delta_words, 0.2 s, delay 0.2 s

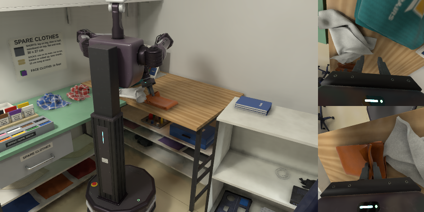R -37 806 1869, 33 90 -27, -70 43 57, 12. L -212 690 2101, 31 95 -3, 34 -8 94, 39. Base. Camera 1661, 1 43 90, 100 -2 0

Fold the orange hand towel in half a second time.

R left 7 down 12 away 5 tipnear 1 tipright 1 close 6 L right 0 tipaway 0
